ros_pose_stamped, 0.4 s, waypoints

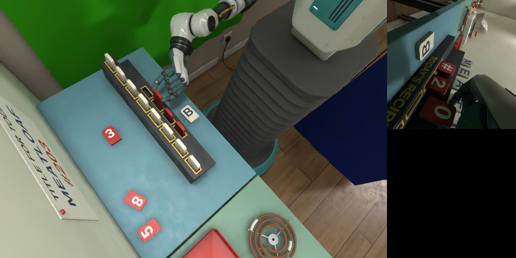R 435 -192 98, 92 -1 -40, 1 100 1, 22, tips 16 21 124, 14 72 126, 6 44 65, -10 42 58, -22 41 53. Base. Camera 653 120 738, -32 -22 -92, -76 64 11
pose: {position: {x: 0.4352, y: -0.1916, z: 0.0980}, orientation: {x: 0.006, y: 0.837, z: 0.001, w: 0.547}}
gripper: {position: 0.0223}
thumb: {thumb_x: 0.0157, thumb_y: 0.0208, thumb_z: 0.1242}
index: {index_x: 0.0145, index_y: 0.0720, index_z: 0.1255}
middle: {middle_x: 0.0061, middle_y: 0.0442, middle_z: 0.0652}
ring: {ring_x: -0.0099, ring_y: 0.0418, ring_z: 0.0577}
little: {little_x: -0.0220, little_y: 0.0408, little_z: 0.0526}
base: {forward: 0.0000, left: 0.0000, turn_left: 0.000}

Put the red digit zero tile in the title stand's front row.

pose: {position: {x: 0.4364, y: -0.1924, z: 0.0898}, orientation: {x: 0.003, y: 0.839, z: 0.000, w: 0.544}}
gripper: {position: 0.0077}
thumb: {thumb_x: 0.0161, thumb_y: 0.0261, thumb_z: 0.1233}
index: {index_x: 0.0151, index_y: 0.0663, index_z: 0.1247}
middle: {middle_x: 0.0061, middle_y: 0.0441, middle_z: 0.0664}
ring: {ring_x: -0.0100, ring_y: 0.0423, ring_z: 0.0589}
little: {little_x: -0.0217, little_y: 0.0408, little_z: 0.0530}
base: {forward: -0.0001, left: 0.0001, turn_left: 0.000}
